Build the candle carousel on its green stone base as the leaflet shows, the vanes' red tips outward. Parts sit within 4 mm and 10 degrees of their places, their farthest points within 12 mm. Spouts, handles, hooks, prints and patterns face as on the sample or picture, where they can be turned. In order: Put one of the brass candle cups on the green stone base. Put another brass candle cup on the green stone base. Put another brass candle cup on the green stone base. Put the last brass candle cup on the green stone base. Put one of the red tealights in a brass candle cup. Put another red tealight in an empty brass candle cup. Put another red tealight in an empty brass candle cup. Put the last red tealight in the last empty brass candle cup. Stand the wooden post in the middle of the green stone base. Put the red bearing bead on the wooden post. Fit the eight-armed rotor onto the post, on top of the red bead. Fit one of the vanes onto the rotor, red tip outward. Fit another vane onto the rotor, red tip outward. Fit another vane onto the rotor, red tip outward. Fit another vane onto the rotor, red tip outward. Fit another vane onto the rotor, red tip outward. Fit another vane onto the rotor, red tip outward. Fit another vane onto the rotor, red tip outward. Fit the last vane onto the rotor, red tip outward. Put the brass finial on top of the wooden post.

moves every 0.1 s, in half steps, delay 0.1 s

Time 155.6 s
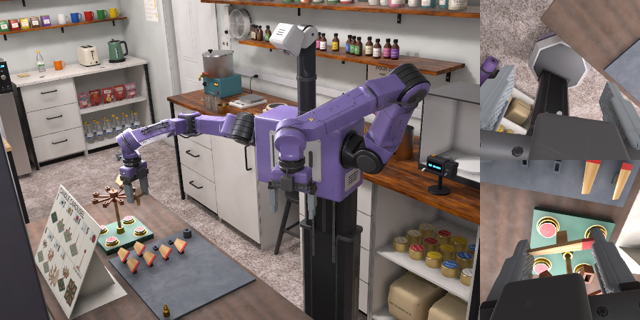C522 R393690651501600498439499420063e438645721 L526656541500600500408500540094e603579564

R470470527502550500500
R470472527502550500500
R468472528500550500500
R468474528500548500500
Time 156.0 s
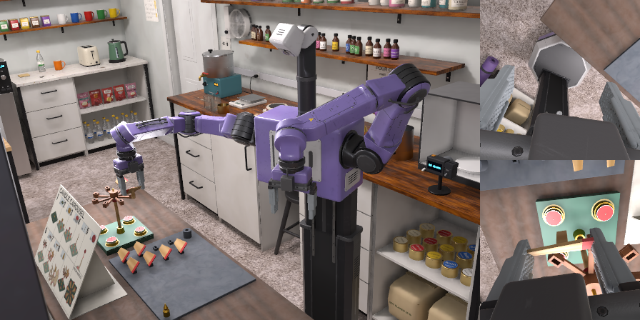C522 R388685656500600499419500441063e438645721 L526656541500600500408500540094e603579564

R468476528500548498500
R468476528500548498500
R467478530500550500500
R467478530500550500500
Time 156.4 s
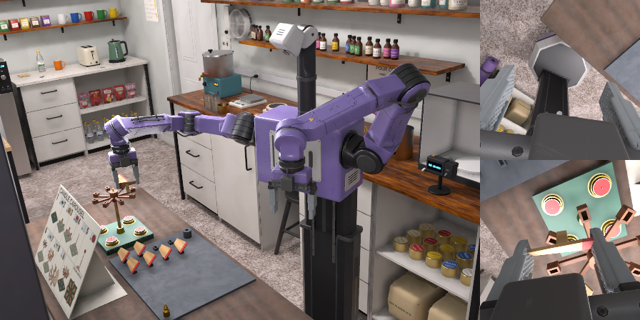C522 R383682660501600498407500463063e438644721 L526656541500600500408500540094e603579564

R465480532500550500500
R465480530500550498500
R465482530500550498500
R465480530500548500500
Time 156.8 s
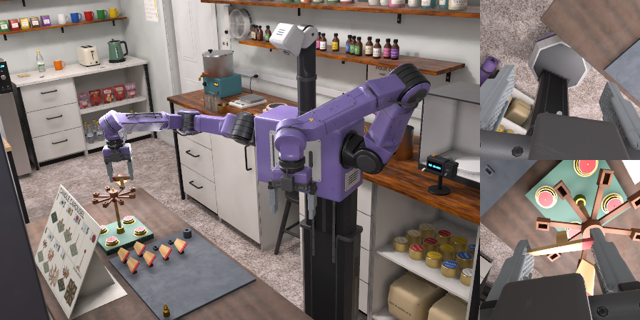C522 R376678666501600498400501495063e437643720 L526656541500600500408500540094e603579564

R465482530500548500500
R465482532500548500500
R465484532500550498500
R465484532500550498500
